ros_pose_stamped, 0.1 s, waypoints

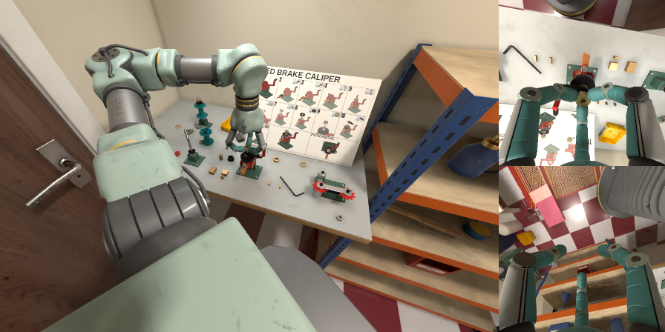R 328 -359 236, 0 0 -100, 26 96 0, 55, tips 0 -35 147, 30 18 147, -31 18 147. L 322 434 120, 0 0 -100, -96 28 0, 16, tips 0 18 132, 13 -7 132, -13 -7 132. Base. Head 55 46. Camera 77 74 503, 39 57 -72, 82 -57 0
right_pose: {position: {x: 0.3278, y: -0.3586, z: 0.2360}, orientation: {x: 0.133, y: 0.991, z: -0.001, w: 0.001}}
right_gripper: {position: 0.0546}
right_thumb: {thumb_x: 0.0000, thumb_y: -0.0350, thumb_z: 0.1467}
right_index: {index_x: 0.0305, index_y: 0.0180, index_z: 0.1468}
right_middle: {middle_x: -0.0309, middle_y: 0.0176, middle_z: 0.1466}
left_pose: {position: {x: 0.3224, y: 0.4343, z: 0.1204}, orientation: {x: -0.601, y: 0.799, z: 0.000, w: 0.002}}
left_gripper: {position: 0.0163}
left_thumb: {thumb_x: 0.0000, thumb_y: 0.0182, thumb_z: 0.1318}
left_index: {index_x: 0.0133, index_y: -0.0074, index_z: 0.1318}
left_middle: {middle_x: -0.0132, middle_y: -0.0071, middle_z: 0.1317}
base: {forward: 0.0000, left: 0.0000, turn_left: 0.000}
head: {pan: 0.960, tilt: 0.800}

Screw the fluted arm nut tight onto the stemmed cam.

right_pose: {position: {x: 0.3275, y: -0.3588, z: 0.2362}, orientation: {x: 0.131, y: 0.991, z: -0.003, w: -0.001}}
right_gripper: {position: 0.0539}
right_thumb: {thumb_x: 0.0000, thumb_y: -0.0352, thumb_z: 0.1468}
right_index: {index_x: 0.0302, index_y: 0.0186, index_z: 0.1467}
right_middle: {middle_x: -0.0307, middle_y: 0.0177, middle_z: 0.1463}
left_pose: {position: {x: 0.3224, y: 0.4342, z: 0.1125}, orientation: {x: -0.601, y: 0.799, z: 0.000, w: 0.002}}
left_gripper: {position: 0.0020}
left_thumb: {thumb_x: 0.0000, thumb_y: 0.0124, thumb_z: 0.1288}
left_index: {index_x: 0.0080, index_y: -0.0047, index_z: 0.1285}
left_middle: {middle_x: -0.0055, middle_y: -0.0022, middle_z: 0.1269}
base: {forward: -0.0001, left: 0.0002, turn_left: 0.001}
head: {pan: 0.957, tilt: 0.800}
